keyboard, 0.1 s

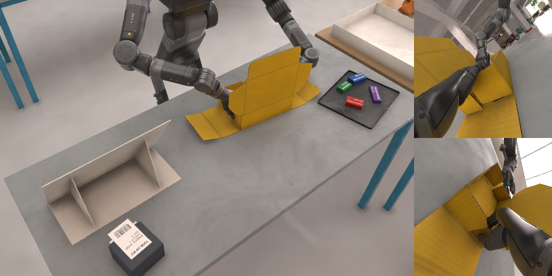R 121 1084 1139, 22 92 -32, 83 -1 56, 0, tips 16 40 123, 20 52 125, 6 50 125, -12 49 121, -27 47 108. L 310 1089 1294, -43 78 -46, 60 63 50, 27, tips 55 -105 73, 26 -140 101, 4 -153 102, -18 -145 97, -40 -124 85. Base. Camera 1117, 1 73 68, 100 -1 0

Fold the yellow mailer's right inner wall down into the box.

L> f6 w1 i3 j2 z2
